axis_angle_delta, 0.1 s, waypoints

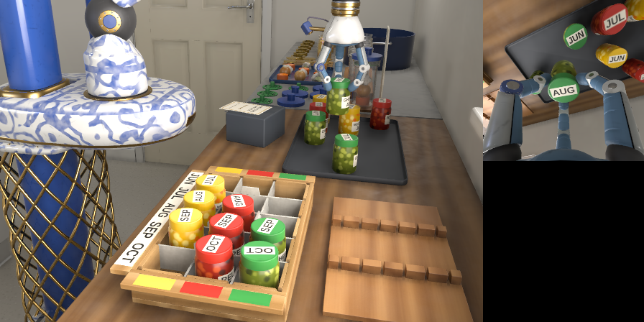R 573 69 168, 0 1 -100, 79 62 1, 42, tips 0 -29 146, 26 15 146, -24 14 146. Base. Camera 612 -1012 427, -22 89 -39, 97 24 0

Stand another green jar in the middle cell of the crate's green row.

position: -0.4 -3.1 0.1; rotation: -0.18 0.21 -0.96 2.1; gripper: 2.8; thumb: 0.0 1.6 -0.7; index: -2.0 -1.2 -0.9; middle: 2.0 -1.2 -1.0
base: 0.0 0.1 0.0
